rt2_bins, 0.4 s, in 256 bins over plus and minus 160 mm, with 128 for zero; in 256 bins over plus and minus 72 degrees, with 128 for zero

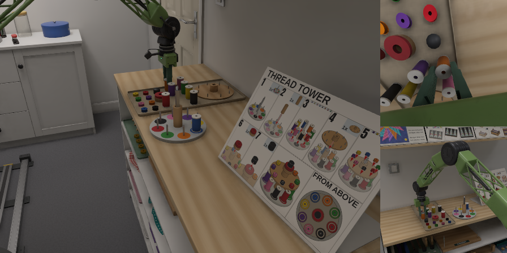R 956 260 861, 0 0 -100, 0 100 0, 31. Base. Camera 535 -995 1369, 34 81 -48, 92 -39 0

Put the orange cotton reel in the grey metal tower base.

0 128 127 148 128 128 128 255 128 128 128
